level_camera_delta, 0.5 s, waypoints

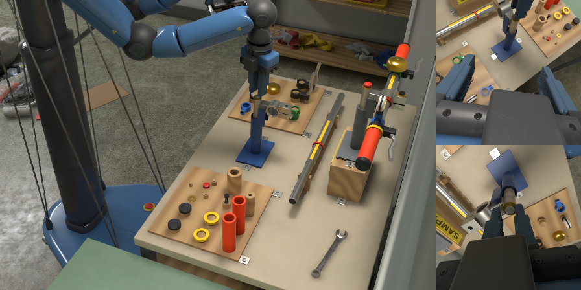R 99 865 1279, -1 100 0, -72 0 70, 20. L 41 784 1457, 28 67 -69, -93 -1 -38, 94. Base. Camera 1088, -1 64 77, 100 1 0

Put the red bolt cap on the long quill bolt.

R469531458500435502516 L500500500 B500500500
